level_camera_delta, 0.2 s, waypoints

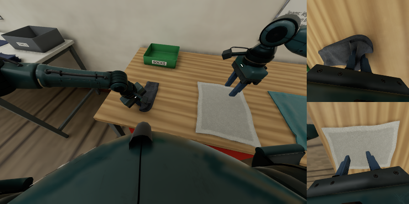R 325 304 309, 0 100 1, 13 -1 99, 48. L -63 436 335, 29 92 25, -70 38 -60, 15. Base. Head -5 52. Camera 1276, 0 79 61, 100 0 0

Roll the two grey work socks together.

R500500501 L501503501502500498493 B500500500
